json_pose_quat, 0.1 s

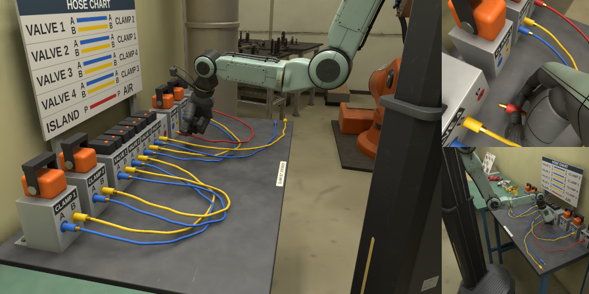R 459 393 46, -17 48 -86, 76 -49 -43, 0, tips 22 43 128, 24 71 130, 8 54 74, -14 52 66. Base. Camera -587 653 462, 86 -32 -39, -35 -94 0
{"arm": {"position": [0.459, 0.393, 0.046], "rotation": [0.263, -0.862, -0.431, -0.033], "gripper": 0.000, "thumb": [0.022, 0.043, 0.128], "index": [0.024, 0.071, 0.130], "middle": [0.008, 0.054, 0.074], "ring": [-0.014, 0.052, 0.066]}, "base": [0.000, 0.000, 0.000]}

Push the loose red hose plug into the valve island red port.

{"arm": {"position": [0.463, 0.401, 0.043], "rotation": [0.229, -0.890, -0.393, 0.024], "thumb": [0.024, 0.056, 0.121], "index": [0.026, 0.059, 0.124], "middle": [0.008, 0.054, 0.075]}}
